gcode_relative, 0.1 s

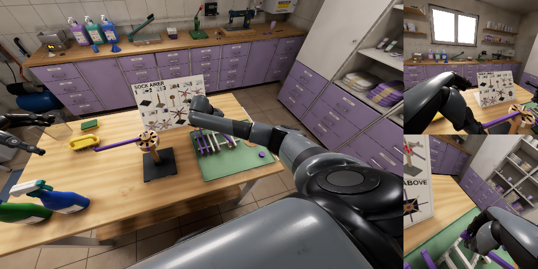R 614 -276 127, 0 1 -100, 24 -97 -1, 5, tips 16 37 124, 24 58 125, 6 59 124, -13 42 57. L 539 333 378, 7 -69 -72, -99 7 -16, 96, tips 17 13 122, 29 -106 123, 6 -107 125, -18 -107 121. Base. Head -20 52. Camera 121 -26 716, 58 -21 -78, -34 -94 0

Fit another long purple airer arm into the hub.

T1 G91 G1 X-6.3 Y8.5 Z6.0 A0.0 B0.1 C4.4 S0.0
